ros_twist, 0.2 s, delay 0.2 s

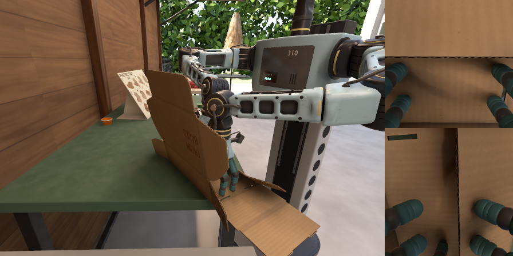R 436 -23 820, 16 1 -99, -99 2 -16, 41, tips 19 -29 113, 19 28 112, -19 27 111, -19 -28 113. L 470 94 797, 0 0 -100, -1 100 0, 80, tips 18 49 131, 19 -48 131, -19 -48 132, -19 49 131. Base. Camera 761 441 1122, -48 -80 -35, -86 51 1

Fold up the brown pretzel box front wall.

right_twist: {linear: {x: 0.039, y: -0.053, z: 0.001}, angular: {x: 0.01, y: 0.01, z: 0.04}}
right_gripper: {position: 0.041}
right_thumb: {thumb_x: 0.000, thumb_y: 0.000, thumb_z: 0.000}
right_index: {index_x: 0.000, index_y: 0.000, index_z: 0.000}
right_middle: {middle_x: 0.000, middle_y: 0.006, middle_z: 0.006}
right_ring: {ring_x: 0.000, ring_y: 0.000, ring_z: 0.000}
left_twist: {linear: {x: 0.028, y: -0.054, z: -0.002}, angular: {x: -0.01, y: 0.01, z: 0.09}}
left_gripper: {position: 0.077}
left_thumb: {thumb_x: 0.000, thumb_y: 0.000, thumb_z: 0.000}
left_index: {index_x: 0.000, index_y: 0.000, index_z: 0.000}
left_middle: {middle_x: 0.000, middle_y: -0.007, middle_z: -0.001}
left_ring: {ring_x: 0.000, ring_y: 0.000, ring_z: 0.000}
cmd_vel: {linear: {x: 0.000, y: 0.000}, angular: {z: 0.00}}
